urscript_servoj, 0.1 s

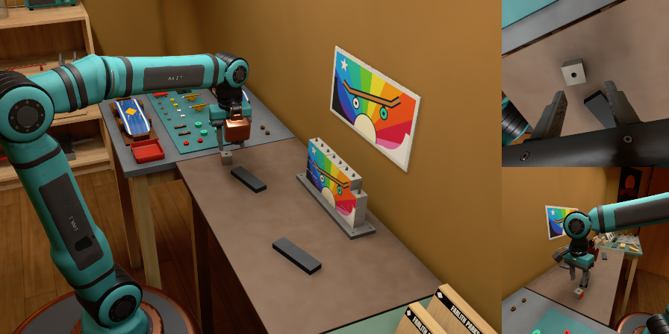R joints -10 -15 117 -1 78 120, 492 77 69, 0 -1 -100, 94 -33 0, 50. Camera -141 -1042 801, 45 72 -53, 85 -53 0
servoj([-0.1815, -0.2604, 2.0456, -0.0107, 1.3556, 2.0903])
rq_move(139)

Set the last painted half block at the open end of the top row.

servoj([-0.2260, -0.2619, 2.0690, -0.0030, 1.3329, 2.1338])
